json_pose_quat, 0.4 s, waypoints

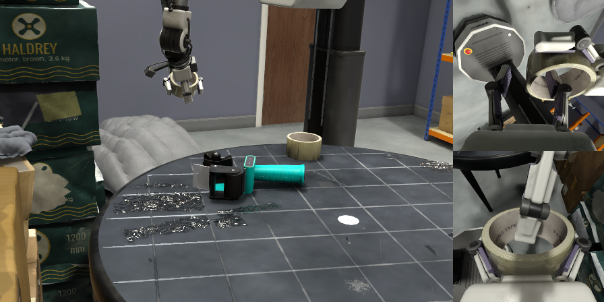R 435 13 802, 9 84 -54, 99 -11 0, 87. L 434 26 805, -33 -51 -80, -9 -82 56, 56. Camera 895 1526 1149, -35 -88 -32, -93 36 3
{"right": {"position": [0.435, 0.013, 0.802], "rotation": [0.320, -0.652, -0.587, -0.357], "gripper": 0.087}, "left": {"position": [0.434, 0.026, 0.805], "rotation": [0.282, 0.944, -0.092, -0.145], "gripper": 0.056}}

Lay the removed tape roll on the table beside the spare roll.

{"right": {"position": [0.435, 0.014, 0.802], "rotation": [0.319, -0.652, -0.588, -0.356], "gripper": 0.079}, "left": {"position": [0.434, 0.025, 0.806], "rotation": [0.287, 0.943, -0.092, -0.145], "gripper": 0.016}}
